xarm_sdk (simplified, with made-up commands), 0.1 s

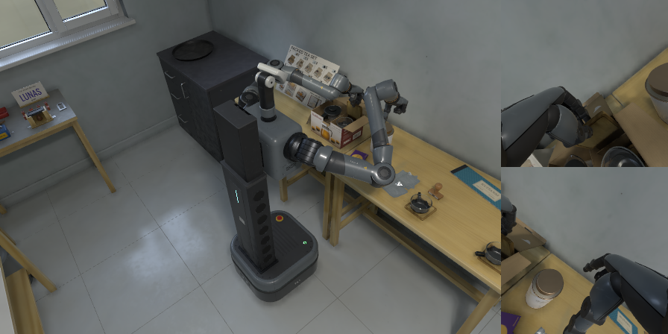R 565 -251 1030, 0 1 -100, 100 0 0, 71, tips 17 -13 122, 29 106 123, 6 44 75, -13 40 67. L 611 3 949, 11 5 -99, -99 0 -11, 3, tips 17 -37 123, 24 -57 124, 6 -57 125, -14 -43 56. Base. Camera -653 -1007 2055, 36 63 -69, 80 -58 -11
right.set_servo_cartesian([565.3, -250.8, 1029.7, 180.0, -0.3, 90.0])
right.set_gripper_position(629)
right.move_thumb(16.8, -12.9, 121.9)
right.move_index(29.0, 105.8, 123.4)
right.move_middle(5.6, 43.6, 74.6)
right.move_ring(-13.1, 40.1, 66.7)
left.set_servo_cartesian([610.7, 2.5, 948.8, -173.6, 2.9, -89.9])
left.set_gripper_position(28)
left.move_thumb(17.2, -37.1, 123.2)
left.move_index(24.4, -57.0, 124.3)
left.move_middle(5.6, -56.6, 124.5)
left.move_ring(-13.6, -43.0, 56.2)
base.move(0.0, 0.0, 0.0)

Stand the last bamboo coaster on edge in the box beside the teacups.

right.set_servo_cartesian([565.1, -250.9, 1029.9, 180.0, -0.3, 89.9])
right.set_gripper_position(633)
right.move_thumb(16.7, -12.8, 122.0)
right.move_index(28.7, 106.0, 123.4)
right.move_middle(5.6, 43.4, 74.7)
right.move_ring(-13.2, 40.2, 66.4)
left.set_servo_cartesian([613.3, 2.7, 936.7, -172.9, 2.8, -89.8])
left.set_gripper_position(0)
left.move_thumb(17.9, -49.4, 118.9)
left.move_index(23.4, -49.8, 121.7)
left.move_middle(5.6, -50.9, 121.8)
left.move_ring(-13.4, -43.1, 56.3)
